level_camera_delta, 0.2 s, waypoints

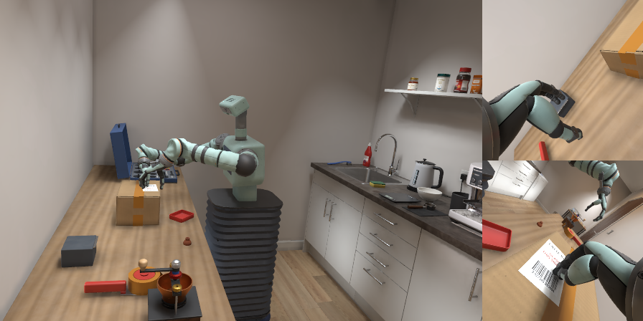R -452 568 1773, 7 98 -21, 32 -22 -92, 0, tips 11 42 101, 18 38 104, 3 39 103. L -332 453 1401, 0 100 0, 100 0 9, 61, tips 12 -3 104, 18 -76 105, 3 -76 105. Base. Camera 733, 2 21 98, 100 -9 0

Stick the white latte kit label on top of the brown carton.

R496504522501500500500t507529480i497478485m502489493 L499500500500501499501t500500500i500500500m500499500 B500499500
